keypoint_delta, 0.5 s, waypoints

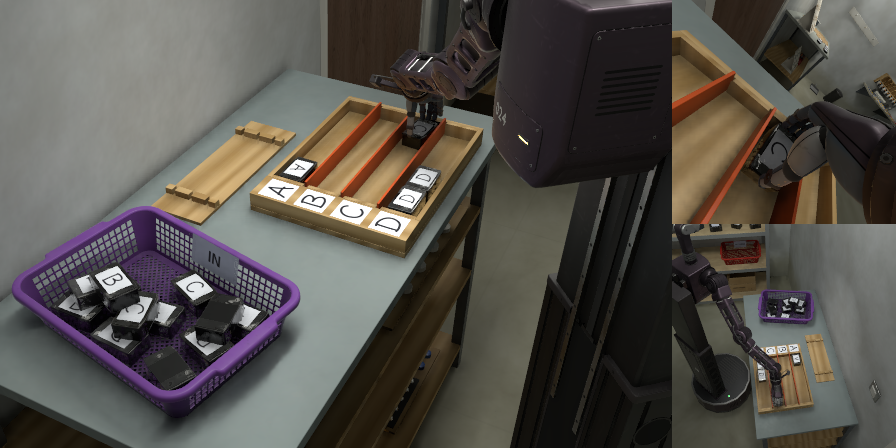R 184 869 1497, 0 100 1, 46 -1 89, 70, tips 12 -2 105, 17 80 105, 4 81 105, -10 81 102, -24 82 89. Base. Camera 924, 0 61 79, 100 -1 0

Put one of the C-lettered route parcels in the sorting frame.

R499471499499501499505499506t500500500m500499500r500500500l500501500 B500500500
